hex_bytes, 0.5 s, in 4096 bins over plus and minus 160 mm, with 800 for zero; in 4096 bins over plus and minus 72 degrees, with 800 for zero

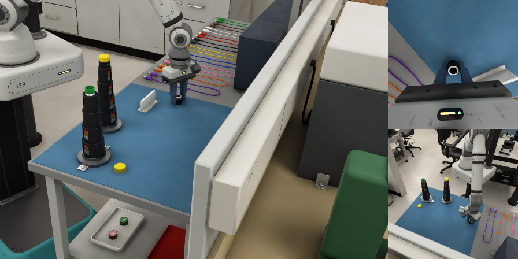R -11 715 1357, 0 100 0, -74 0 -67, 30. Base. Camera 732, 3 52 85, 100 -6 0

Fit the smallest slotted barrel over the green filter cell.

84B934658800800800D39800800800
